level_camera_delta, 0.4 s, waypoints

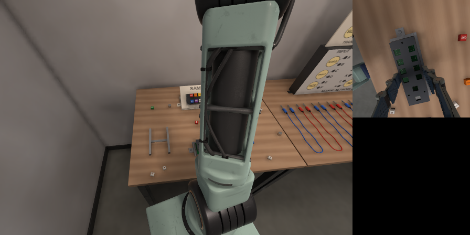R 180 603 363, 0 100 0, -11 0 99, 57. Base. Camera 665, 0 77 64, 100 0 0

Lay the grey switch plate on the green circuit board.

R501504499500500500491 B500500500
